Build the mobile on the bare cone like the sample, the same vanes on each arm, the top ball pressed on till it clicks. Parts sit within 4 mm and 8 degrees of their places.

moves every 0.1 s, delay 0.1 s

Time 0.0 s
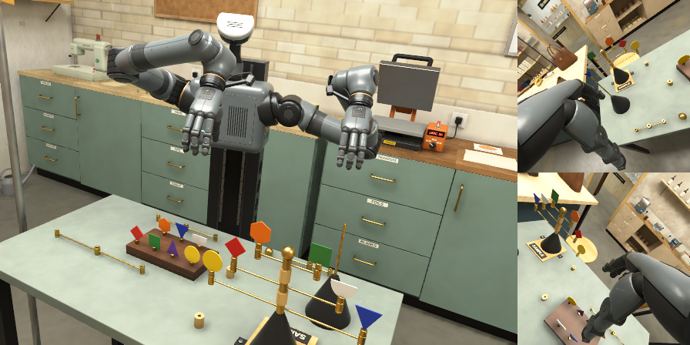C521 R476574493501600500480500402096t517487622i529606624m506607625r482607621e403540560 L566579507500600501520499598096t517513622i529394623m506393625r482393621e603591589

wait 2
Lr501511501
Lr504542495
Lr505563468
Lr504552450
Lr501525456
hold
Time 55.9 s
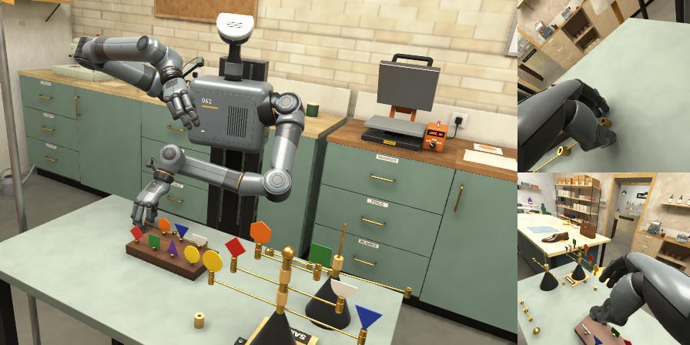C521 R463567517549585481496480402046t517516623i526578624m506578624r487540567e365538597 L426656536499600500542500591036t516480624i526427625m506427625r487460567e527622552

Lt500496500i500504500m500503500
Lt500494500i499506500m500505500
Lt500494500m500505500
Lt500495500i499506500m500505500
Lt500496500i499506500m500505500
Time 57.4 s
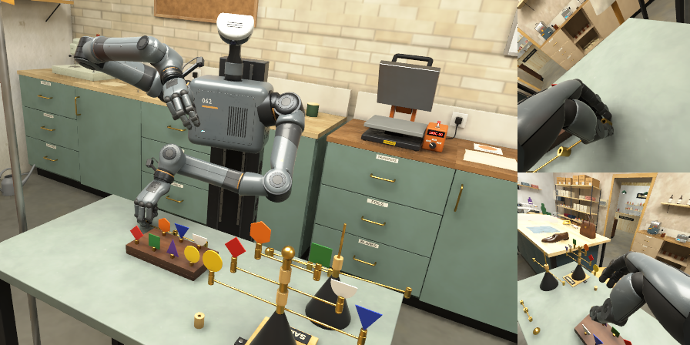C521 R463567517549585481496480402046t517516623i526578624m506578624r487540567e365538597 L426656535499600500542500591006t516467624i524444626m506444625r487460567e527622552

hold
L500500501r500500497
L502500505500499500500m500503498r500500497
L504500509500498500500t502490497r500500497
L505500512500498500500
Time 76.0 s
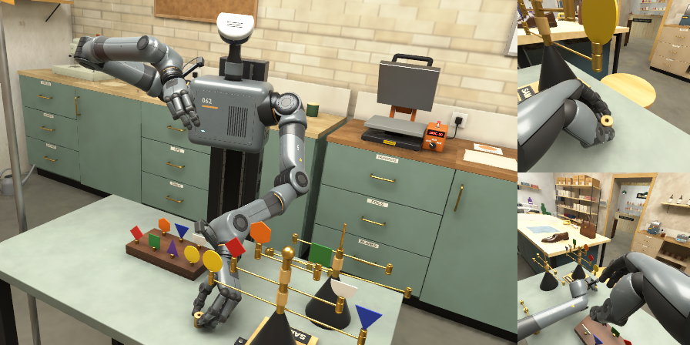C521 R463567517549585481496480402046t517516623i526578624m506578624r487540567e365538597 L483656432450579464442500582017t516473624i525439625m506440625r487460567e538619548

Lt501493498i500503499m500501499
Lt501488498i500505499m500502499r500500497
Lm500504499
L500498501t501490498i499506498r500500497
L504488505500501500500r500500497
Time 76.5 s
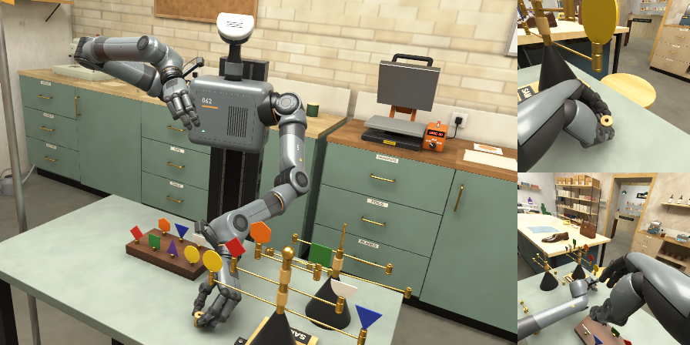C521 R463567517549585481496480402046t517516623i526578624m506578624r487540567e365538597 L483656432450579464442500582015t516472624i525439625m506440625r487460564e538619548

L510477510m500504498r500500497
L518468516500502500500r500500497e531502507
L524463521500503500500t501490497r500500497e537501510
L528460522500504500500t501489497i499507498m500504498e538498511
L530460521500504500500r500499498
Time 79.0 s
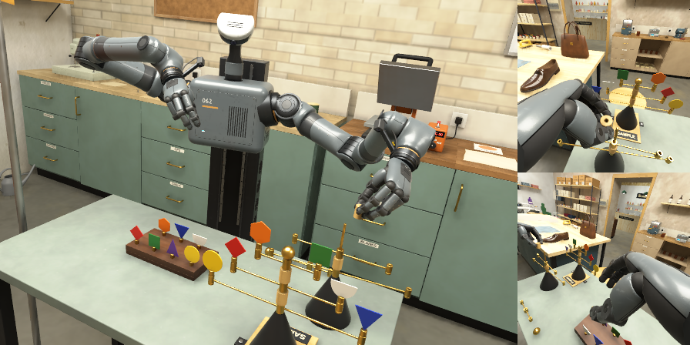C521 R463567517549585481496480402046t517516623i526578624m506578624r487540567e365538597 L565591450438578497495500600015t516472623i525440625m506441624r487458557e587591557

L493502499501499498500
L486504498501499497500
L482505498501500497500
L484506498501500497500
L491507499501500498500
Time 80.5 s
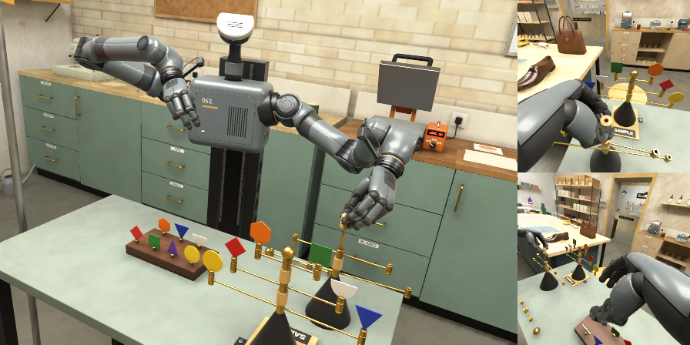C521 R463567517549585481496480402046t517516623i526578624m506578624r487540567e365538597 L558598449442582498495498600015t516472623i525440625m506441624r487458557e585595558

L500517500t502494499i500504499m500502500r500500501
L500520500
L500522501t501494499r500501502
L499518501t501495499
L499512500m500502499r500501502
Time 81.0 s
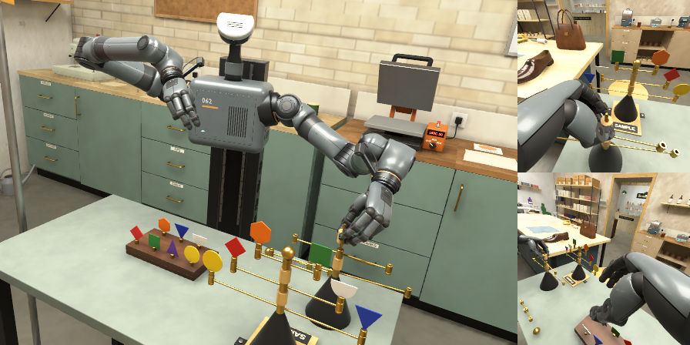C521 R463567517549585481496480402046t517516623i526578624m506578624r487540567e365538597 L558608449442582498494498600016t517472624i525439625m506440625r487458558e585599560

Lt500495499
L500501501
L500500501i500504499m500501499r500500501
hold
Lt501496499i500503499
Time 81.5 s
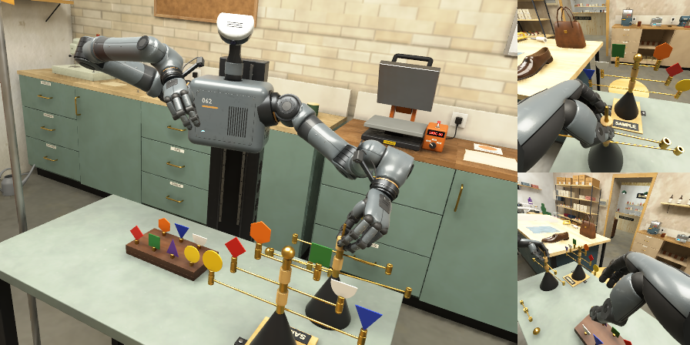C521 R463567517549585481496480402046t517516623i526578624m506578624r487540567e365538597 L558610449442582498494498600016t516472624i525439625m506440625r487459560e585600560

Lt500499500i500501500m500501500
Lt500501500i500499500m500500501r500500499
Lt500502500i500499500m500499500
Lt500502500i500498500m500498500
Lt500503500i500498500m500497500
Lt500505500i501493500m500492500r500500501
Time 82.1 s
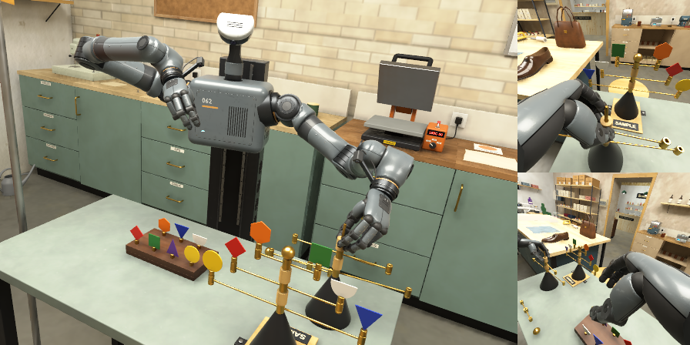C521 R463567517549585481496480402046t517516623i526578624m506578624r487540567e365538597 L558610449442582498494498600021t516475624i525437625m506438625r487459559e585600560

Lt500510500i501488500m500488500r500501504
Lt501508500i501488500m500488500r500501505
Lt501504500r500501505
Li500497499r500500504
Lm500499499
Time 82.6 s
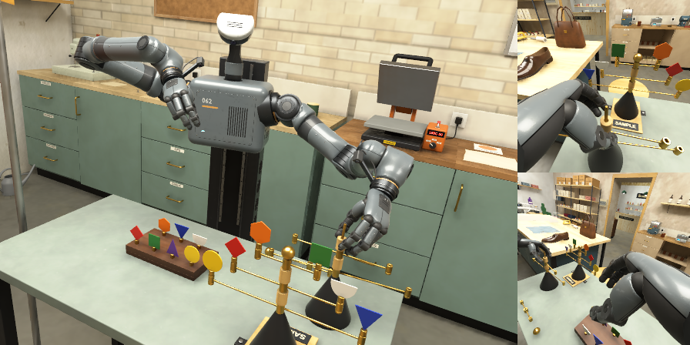C521 R463567517549585481496480402046t517516623i526578624m506578624r487540567e365538597 L558610449442582498494498600043t517483624i526424625m506424625r487460565e585600560

hold
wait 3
L510492501t500499500
L521484502t500495499i500502500m500501500r500500499
L528482503499501498500t500497500m500502500r500501500
L528486506499503496500t500498500i500501500m500501500r500501500
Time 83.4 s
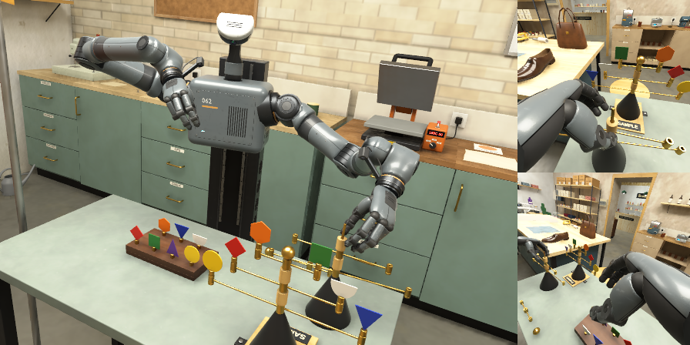C521 R463567517549585481496480402046t517516623i526578624m506578624r487540567e365538597 L563607450442582498494498600041t517482624i526424624m506424624r487460566e586598560

L521493511499507492500t500497500i500501500m500501500r500500498
L510500517498510488500t499500500r500499500
L501507525497511486500t500497500i500502500m500502500r500499499
L494513531497511485500t500501500i500501500r500500502
L490521536497511486500
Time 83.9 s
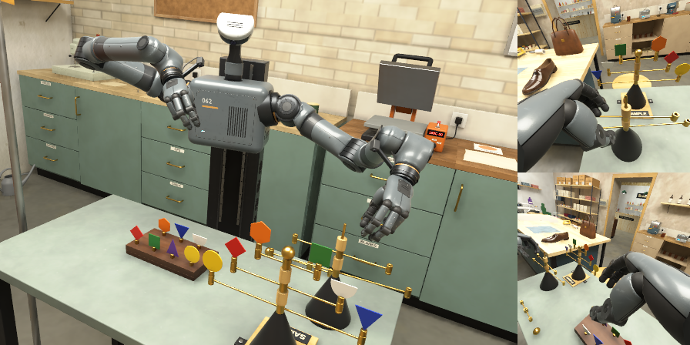C521 R463567517549585481496480402046t517516623i526578624m506578624r487540567e365538597 L572606459459591502510502599035t517478623i526427624m506426624r487459565e592596567

L486527538497511487500
L483533539498511488500e512512537
L482536537498510488500
L482539534498509489500
L482541532499509491500
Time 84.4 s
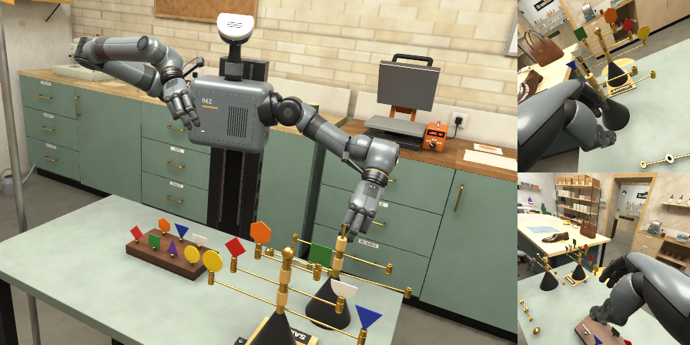C521 R463567517549585481496480402046t517516623i526578624m506578624r487540567e365538597 L566620477481598502528503596036t517479623i526427624m506427624r487460567e597601583

L483542529499508491500
L484542526498507492500
L487537521499506493500
L491529515499504495500
L496516507500502497500
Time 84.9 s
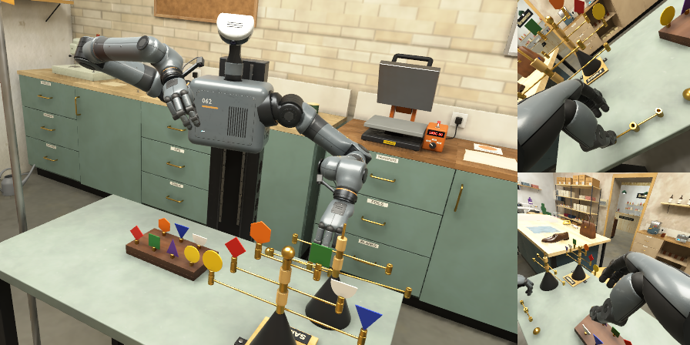C521 R463567517549585481496480402046t517516623i526578624m506578624r487540567e365538597 L557644493498600500542501591036t517479623i526427624m506427624r487460567e597608599

L498505502500501499500
hold
hold
L493510504
L486520507
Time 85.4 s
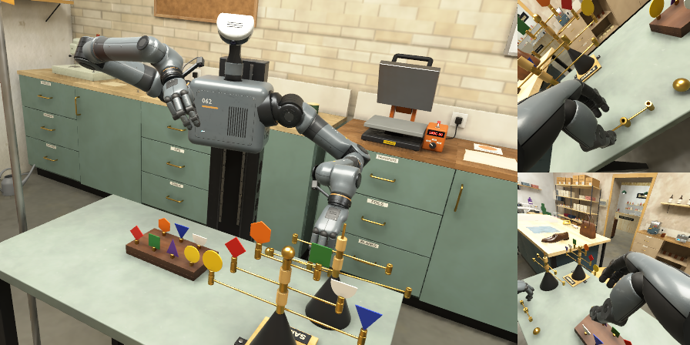C521 R463567517549585481496480402046t517516623i526578624m506578624r487540567e365538597 L557646494500600500543500590036t517479623i526427624m506427624r487460567e597608599

L487524506
L492522504
L496514502
hold
L500500500
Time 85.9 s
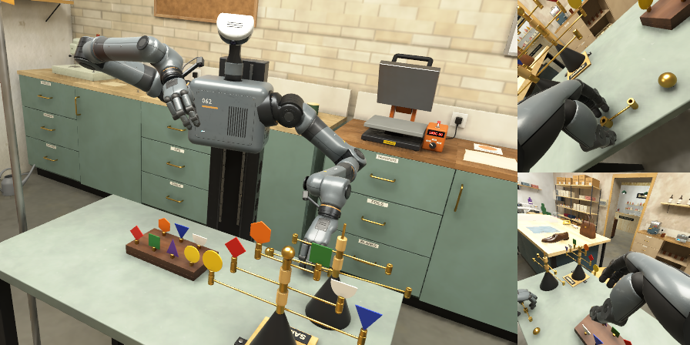C521 R463567517549585481496480402046t517516623i526578624m506578624r487540567e365538597 L551657497500600500543500590036t517479623i526427624m506427624r487460567e595612601

hold
Lt500498500i500502500m500502500
Lt500496500i500504500m500504500
Lt500496500i500504500m500504500
Lt500496500i500504500m500504500
Lt500496500i500504500m500504500
Lt500496500i500504500m500504500
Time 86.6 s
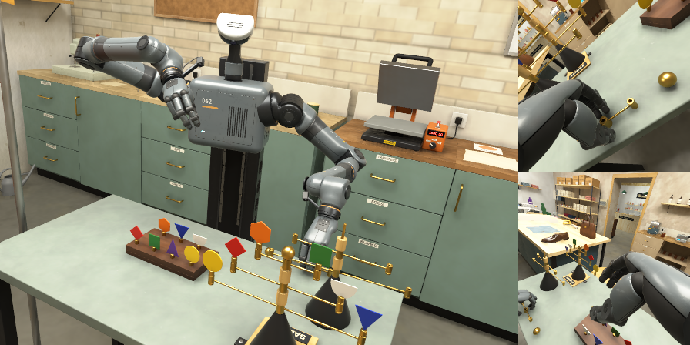C521 R463567517549585481496480402046t517516623i526578624m506578624r487540567e365538597 L551657497500600500543500590027t517475623i525432624m506432624r487460567e595612601

Lt500496500i500504500m500504500
Lt500496500i500504500m500504500
Lt500496500i500504500m500504500
Lt500496500i500504500m500504500
Lt500496500i500505500m500504500
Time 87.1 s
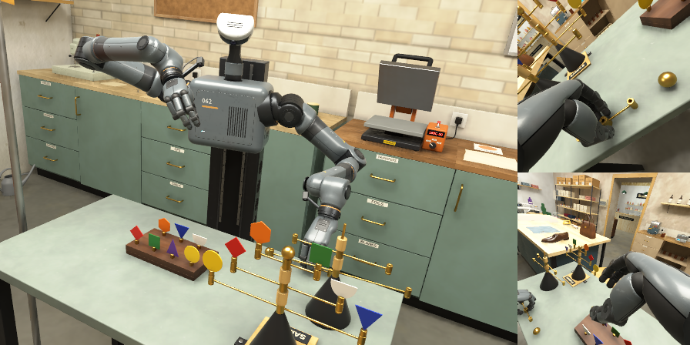C521 R463567517549585481496480402046t517516623i526578624m506578624r487540567e365538597 L551657497500600500543500590015t517469624i525438625m506438624r487460567e595612601

Lt500496500i500505500m500504500
Lt500498500i500505500m500505500
Lt500497499i500501500m500501500r500500499
Lt501492498i500502499m500501499r500500497
Lt501488496i500503498m500502498
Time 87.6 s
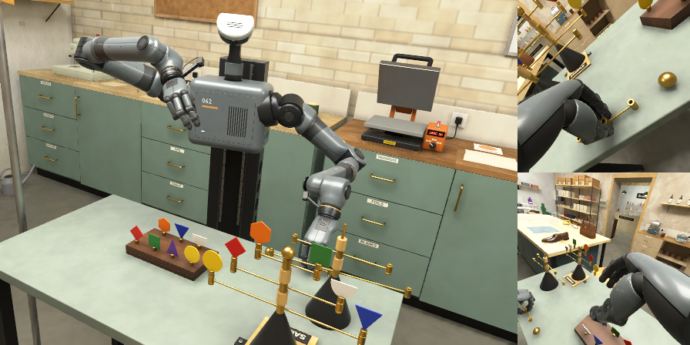C521 R463567517549585481496480402046t517516623i526578624m506578624r487540567e365538597 L551657497500600500543500590010t517468624i525441625m506441625r487460567e595612601

L500498500t501489497m500503498r500500497
L500488500t501489497i500506498m500506498r500500497
L500476499t501491497r500500497
L501464498r500500497
L501455496r500500497
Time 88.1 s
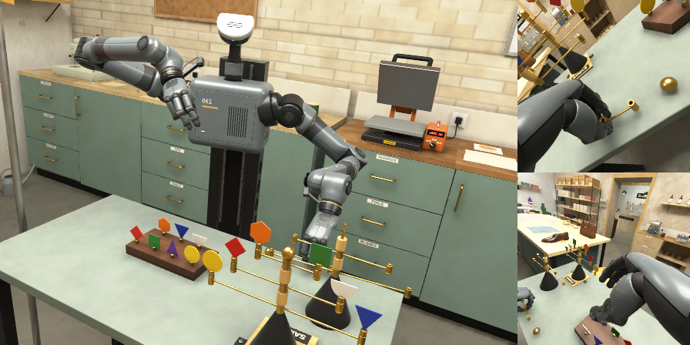C521 R463567517549585481496480402046t517516623i526578624m506578624r487540567e365538597 L552650496500600500543500590007t517465623i525442624m506441625r487460562e597609600

L501451491
L502450486t501490497r500499497
L504451481
L504454477
L504456473r500499499
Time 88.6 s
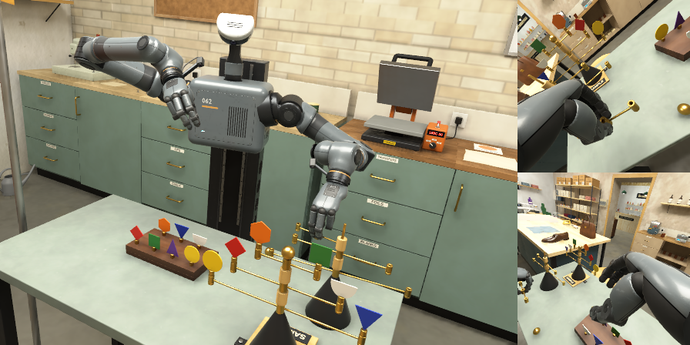C521 R463567517549585481496480402046t517516623i526578624m506578624r487540567e365538597 L553626491500600500543500590007t517465623i525442624m506441625r487459558e599602591

L505458470
L506460468
L506462466
L507464463
L507466460
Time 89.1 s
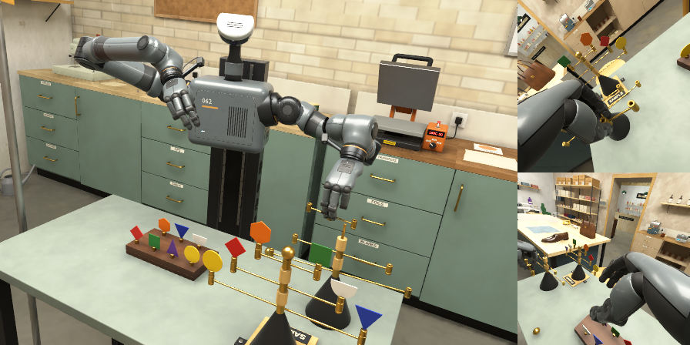C521 R463567517548585481496480402046t517516623i526578624m506578624r487540567e365538597 L556602472500600500544500590007t517465623i525442624m506441625r487458557e595589568

L507470458
L507475458
L506488466
L504499476
L502503488
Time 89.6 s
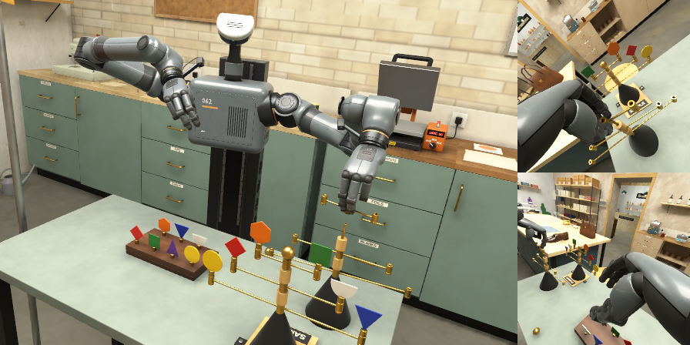C521 R463567517548585481496480402046t517516623i526578624m506578624r487540567e365538597 L559591453500600501544500590007t516465623i524442624m506441625r487458557e585581552

hold
hold
hold
L495504501497495499500
L491509502494491499500
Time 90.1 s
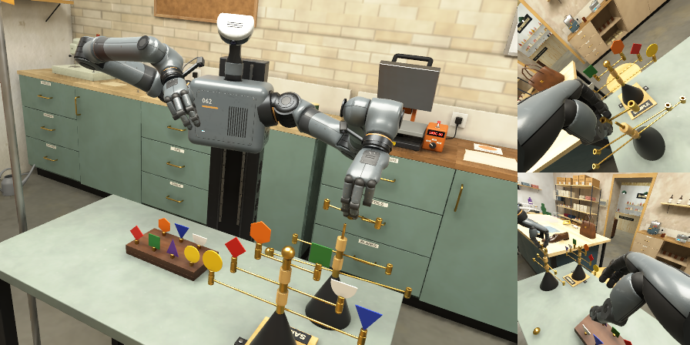C521 R463567517549585481496480402046t517516623i526578624m506578624r487540567e365538597 L559592450500600500544500590007t516465623i524442624m506441625r487458557e583581550

L493510503496493500500
L498508502
L500507500
L499507500t502490498m500506497r500499500
L499505500
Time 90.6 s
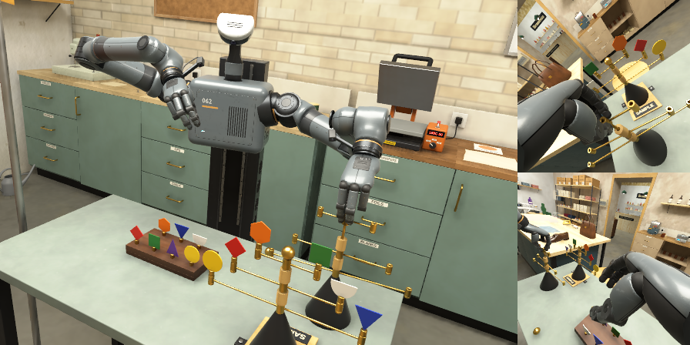C521 R463567517549585481496480402046t517516623i526578624m506578624r487540567e365538597 L557597450501600495535505594007t516465623i524442624m506441625r487458557e586585554

hold
hold
hold
L500506500t502491497i500504499
L500513500t502492497i500503499m500505498
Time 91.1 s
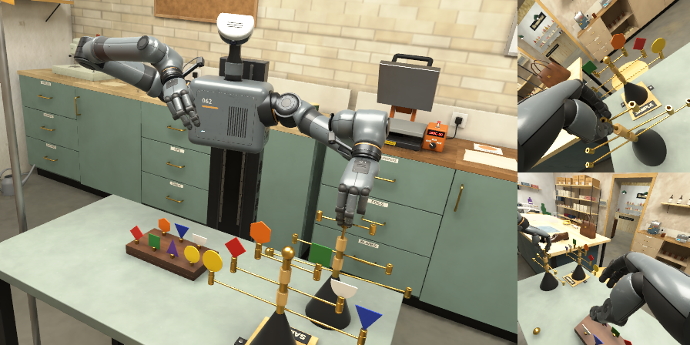C521 R463567517549585481496480402046t517516623i526578624m506578624r487540567e365538597 L557598450501600495535505593007t517466624i524442624m506442624r486457557e586586554

L500516500500501500500t501493498m500504498
L500514501t501494498i500503499
L500509501t501495499i500502500m500503499r500501501
Lr500501502
Lt500496499
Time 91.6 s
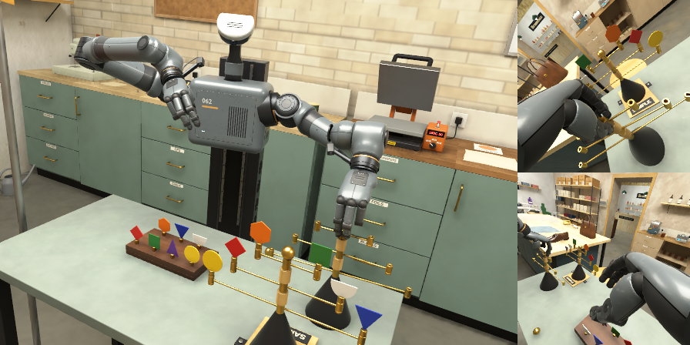C521 R463567517549585481496480402046t517516623i526578624m506578624r487540567e365538597 L557604450500600495536505593008t517466624i525441625m506441624r486457557e586589556

Lr500501502
Lt500497499i500502499m500503499r500500501
Lt500499500i500501500m500501500r500500499
Lt501500500i500499500m500499500
Lt500501500i500498500m500499500
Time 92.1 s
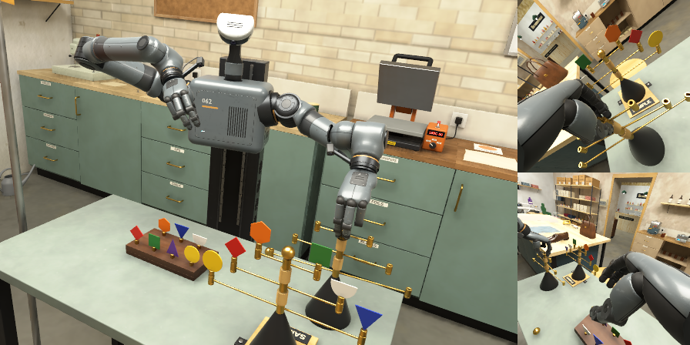C521 R463567517549585481496480402046t517516623i526578624m506578624r487540567e365538597 L557604450501600495536505593010t517467624i525441625m506441625r487458559e586589556

Lt500502500i500498500m500498500
Lt500503500i500497500m500497500
Lt500506500i501493500m500494500r500500502
Lt500510500i501489500m500490500r500501505
Lt500510500i501489500m500490500r500501505
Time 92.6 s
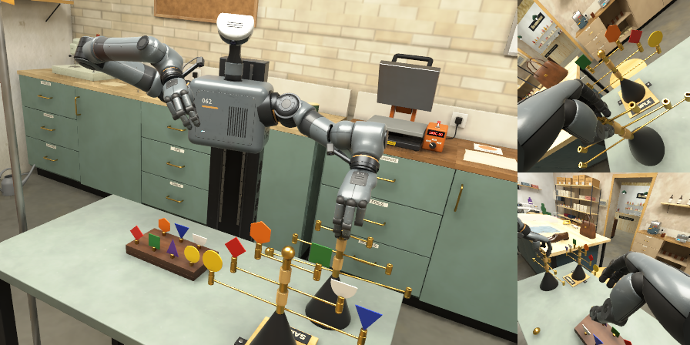C521 R463567517549585481496480402046t517516623i526578624m506578624r487540567e365538597 L557604450501600495536505593020t517471624i525435625m506435625r487458559e586589556

Li501493500r500501505
Lr500501504
hold
Lr500500502
Li500501500
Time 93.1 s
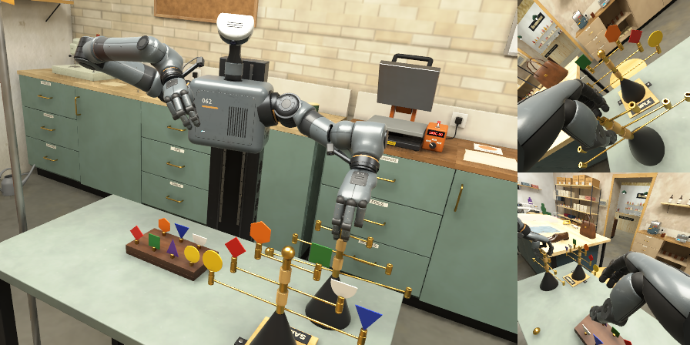C521 R463567517549585481496480402046t517516623i526578624m506578624r487540567e365538597 L557604450501600495536505593037t517480624i526426625m506427625r487460566e586589556

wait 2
R497491494497498502500 L500487500t500498500i500502500m500502500
R494482488494496504500 L498475501
R491473482491494505500e501497500 L490470504500501500500
R489467478489493506500e502496499 L479474508
R488465476488493506500 L465488512500501500500
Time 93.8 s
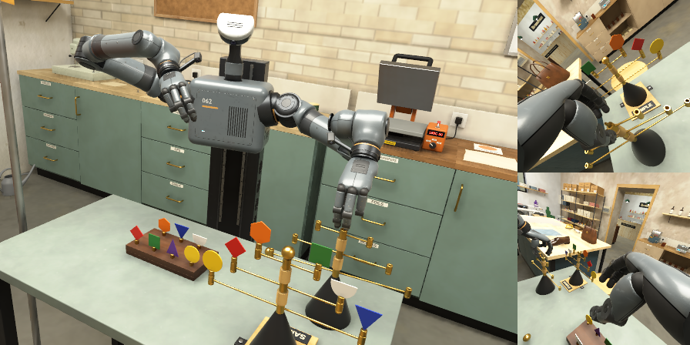C521 R460558510545586475504471405046t517516623i526578624m506578624r487540567e365537597 L554595451500600495537504593033t517478624i526429625m506429625r487460567e585585554

R489467477488494506500 L453503515501502500500
R491473481490495505500 L449514516
R493481487493496504500 L449516516501501500500
R496490493 L450518516501501501500
R499496498 L451519516501502501500
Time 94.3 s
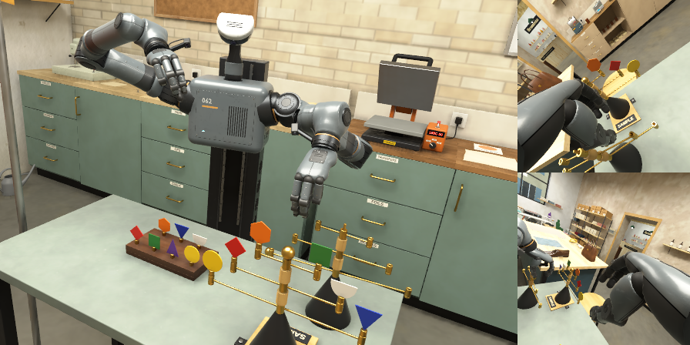C521 R455544500539585465517456412046t517516623i526578624m506578624r487540567e366538594 L529598460501600496539503592033t517478624i526429625m506429625r487460567e582590552

L452520515
L451522515501501500500
L451523514501502500500
L452524513
L453526513501501501500
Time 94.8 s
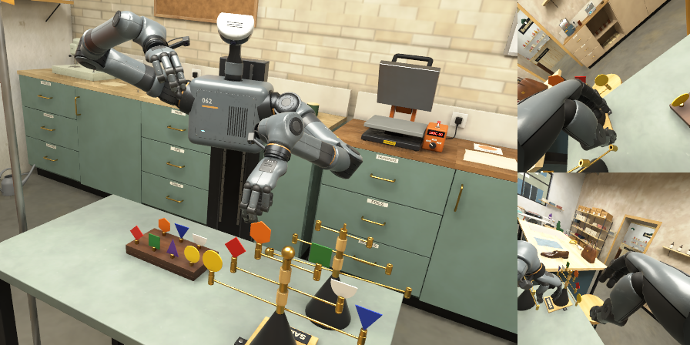C521 R455543500539585465517456412046t517516623i526578624m506578624r487540567e366538594 L505608467501600498541502591033t517478624i526429625m506429625r487460567e575596549

L455527513501501501500e481512493
L457530512501502501500
L460532510501502500500
L469530507501502500500
L479524504
